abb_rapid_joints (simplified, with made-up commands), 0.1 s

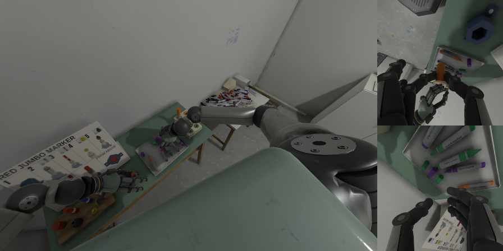R joints 44 42 -71 110 -43 -37 -45, 516 -46 153, 41 42 -81, -91 27 -32, 28, tips 0 -24 145, 23 22 146, 0 22 147, -23 23 147. L joints 12 63 -38 128 -55 -15 -24, 372 148 174, 17 -57 -80, 86 48 -17, 11, tips 0 15 144, 23 -75 146, 0 -13 146, -23 -78 146. Torso joints 891. Base. Camera 118 -30 807, 52 -25 -82, -43 -90 0
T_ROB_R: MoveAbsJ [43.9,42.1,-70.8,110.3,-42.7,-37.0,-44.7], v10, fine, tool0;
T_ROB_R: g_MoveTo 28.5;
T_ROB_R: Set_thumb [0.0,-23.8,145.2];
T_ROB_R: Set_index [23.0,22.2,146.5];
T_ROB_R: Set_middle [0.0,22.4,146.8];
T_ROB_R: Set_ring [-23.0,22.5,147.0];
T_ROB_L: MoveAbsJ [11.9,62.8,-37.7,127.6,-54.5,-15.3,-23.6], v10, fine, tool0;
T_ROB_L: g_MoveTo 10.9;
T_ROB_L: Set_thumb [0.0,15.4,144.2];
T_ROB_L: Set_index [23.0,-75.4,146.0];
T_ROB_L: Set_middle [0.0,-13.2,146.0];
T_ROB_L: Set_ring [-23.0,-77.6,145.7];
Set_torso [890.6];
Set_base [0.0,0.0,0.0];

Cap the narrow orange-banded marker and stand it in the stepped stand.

T_ROB_R: MoveAbsJ [50.5,35.2,-77.0,107.7,-51.5,-39.9,-58.4], v300, fine, tool0;
T_ROB_R: g_MoveTo 28.1;
T_ROB_R: Set_thumb [0.0,-23.7,145.3];
T_ROB_R: Set_index [23.0,21.5,146.4];
T_ROB_R: Set_middle [0.0,22.5,146.8];
T_ROB_R: Set_ring [-23.0,22.4,147.0];
T_ROB_L: MoveAbsJ [11.7,62.9,-37.8,127.6,-54.3,-15.4,-23.9], v20, fine, tool0;
T_ROB_L: g_MoveTo 0.0;
T_ROB_L: Set_thumb [0.0,3.5,139.1];
T_ROB_L: Set_index [23.0,-76.0,145.8];
T_ROB_L: Set_middle [0.0,5.9,136.8];
T_ROB_L: Set_ring [-23.0,-77.8,144.6];
Set_base [0.1,-0.1,0.0];
